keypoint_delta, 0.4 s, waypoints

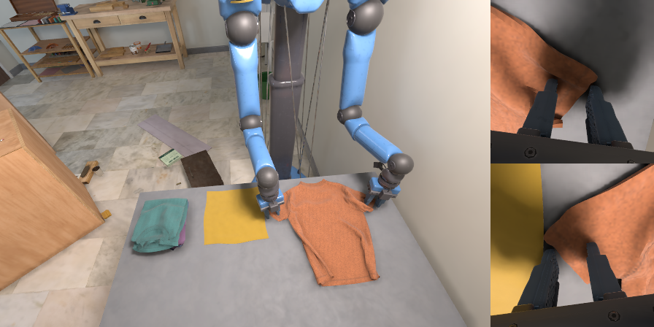R 58 828 481, 9 100 -3, 95 -8 30, 34. L 471 827 516, -9 100 -4, 98 8 -19, 34. Base. Camera 1643, -5 73 68, 100 6 0

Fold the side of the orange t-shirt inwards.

R501503501508500502492501497 L499503501491498501507500498 B500500500
